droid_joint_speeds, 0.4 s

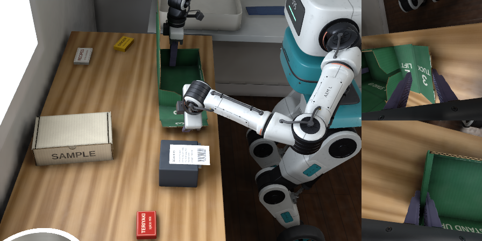R joints 95 28 -106 85 -88 76 -125, 527 -142 21, 6 -2 -100, -3 100 -2, 9. L joints 58 58 -59 94 100 -74 32, 491 217 38, 7 -54 -84, -4 84 -54, 50. Torso joints 300. Base. Camera 577 1334 1024, -5 -75 -66, -100 4 3

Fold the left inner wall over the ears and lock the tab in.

[0.00, 0.00, 0.00, 0.00, 0.00, 0.00, 0.00, 1.00, 0.05, -0.14, -0.01, 0.08, -0.10, 0.01, 0.23, 0.61, 0.000, 0.000, 0.000, 0.000]
